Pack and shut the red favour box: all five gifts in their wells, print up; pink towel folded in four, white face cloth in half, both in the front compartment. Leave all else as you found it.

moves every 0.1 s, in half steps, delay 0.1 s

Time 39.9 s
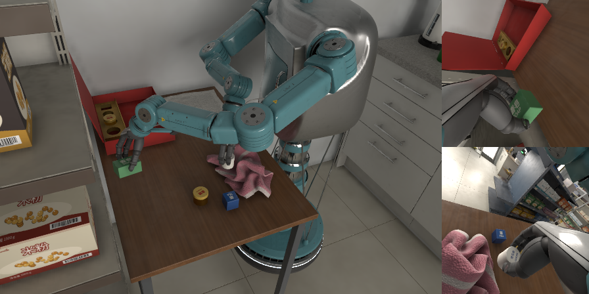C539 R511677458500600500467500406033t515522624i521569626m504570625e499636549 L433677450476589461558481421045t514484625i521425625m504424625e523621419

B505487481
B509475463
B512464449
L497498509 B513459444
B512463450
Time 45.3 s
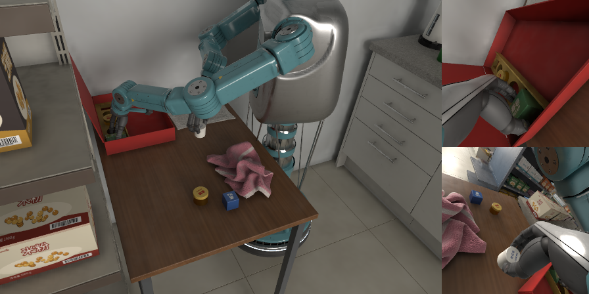C539 R488677496500600500447500415032t515522624i521569626m505569625e496636590 L410695504477593471540482410053t514487624i521420625m504418625e491629464

Lt501508500i500495500
Li500494500
L501500497t501509499
L501496497
L501492497i501497500
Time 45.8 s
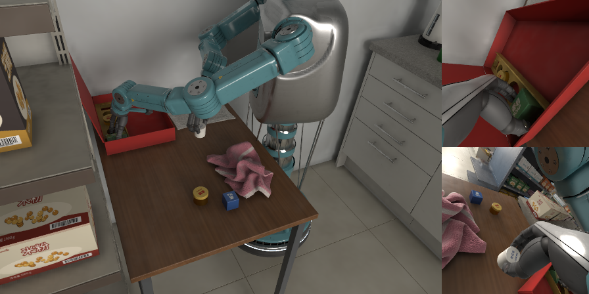C539 R488677496500600500447500415032t515522624i521569626m505569625e496636590 L410695504477593471540482410056t515489625i520417625m504418625e491629464

L503480501i501502501
L503468503t499505500i500503500
L504456505t499503500i500504500
L504446505
L504442507t500497500i500501500
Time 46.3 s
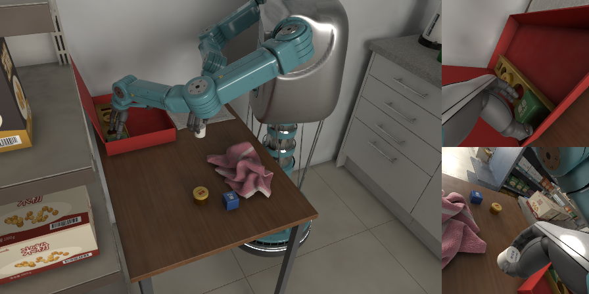C539 R488677496500600500447500415032t515522624i521569626m505569625e496636590 L411689504477593471540482410063t515495624i521418625m504418625e491626461

L504446505t500494500e495472485
L501462504i500499500
L501482502t500496500
hold
hold
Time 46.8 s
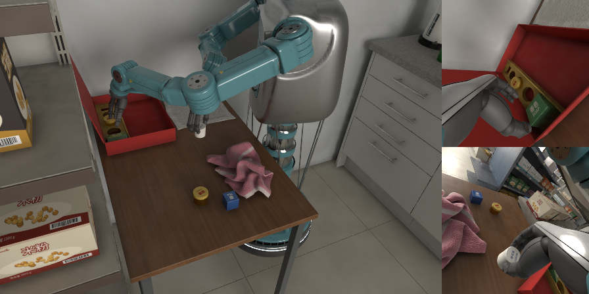C539 R488677496500600500447500415032t515522624i521569626m505569625e496636590 L412678505477593471540482410057t515490624i521418625m504418625e490621458

hold
B499502505
Rt503514497i499490497m500496499 B497509517
B493517534
B490524550
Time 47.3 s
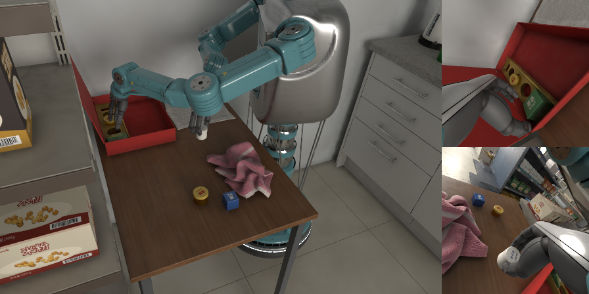C539 R490677491500600500450500413032t516521625i521569626m505569625e496636586 L414678498478593470543481412057t515490624i521418625m504418625e492621455

B488528560
B487530563
Rt500514497 B487529560
B490524551
B493517537
